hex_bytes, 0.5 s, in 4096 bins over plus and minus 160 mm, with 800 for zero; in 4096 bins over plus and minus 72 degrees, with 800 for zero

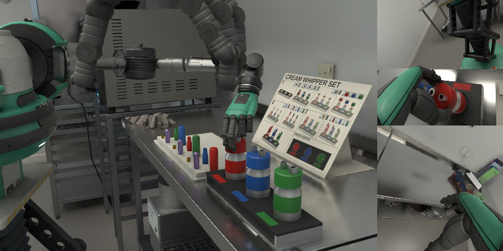R -29 28 287, -1 100 0, 99 1 -13, 96, tips 15 -12 123, 21 106 124, 4 106 125, -13 107 122, -28 104 102. L 117 290 933, 0 100 0, 50 0 87, 50, tips 16 -14 125, 23 -79 125, 6 -79 125, -10 -42 56, -22 -41 51. Base. Camera 426, -1 25 97, 100 3 0

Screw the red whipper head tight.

8008008008008008000008008008008008008008008008008008008008008008008058087E680C8047A77157FA9988518127198257F8723829800800800800800800800800800
